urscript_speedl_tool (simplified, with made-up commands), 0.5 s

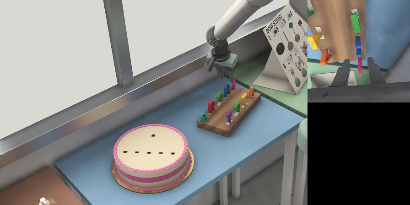R 188 981 1572, 18 95 26, -82 0 58, 34. Camera 1882, -6 56 82, 99 10 0

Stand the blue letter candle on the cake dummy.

speedl(in_tool([0.035, 0.002, 0.115, 0.00, 0.00, 0.00]), a=5)
rq_move(176)
